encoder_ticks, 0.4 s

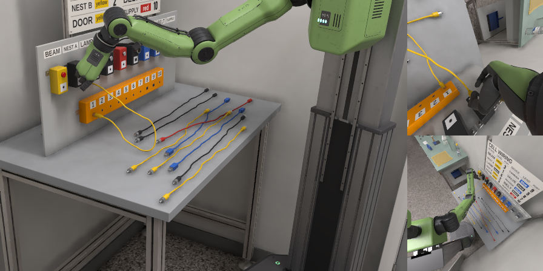R joints 44 29 67 -89 -59, 588 -515 225, -22 -75 -62, 77 25 -58, 6, tips 19 33 106, 18 62 108, 6 45 64, -10 42 57. Torso joints 832. Base. Camera 1352 712 676, -66 -63 -40, -71 70 6
2543,2381,2810,1037,1379,6,19,33,106,18,62,108,6,45,64,-10,42,57,832,0,0,2048

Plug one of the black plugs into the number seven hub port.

2425,2380,3032,1005,1668,11,18,29,107,17,65,108,6,44,73,-10,40,66,832,0,0,2048
